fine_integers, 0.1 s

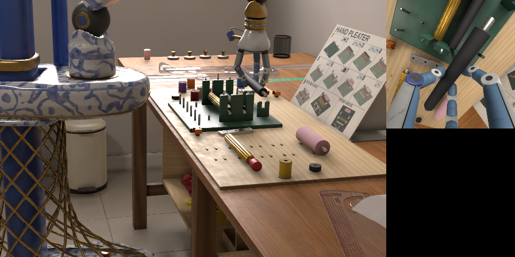R 528 -133 945, 0 5 -100, 97 23 1, 33, tips 0 -19 149, 22 17 150, -21 16 150. Base. Camera 325 -1908 1338, 2 96 -29, 100 -2 2
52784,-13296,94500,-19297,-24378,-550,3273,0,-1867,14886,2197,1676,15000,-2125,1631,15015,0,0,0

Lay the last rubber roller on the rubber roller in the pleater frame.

50875,-7917,95177,-19181,-24223,-587,1757,0,-361,14187,1634,813,14748,-1431,680,14718,1,2,0
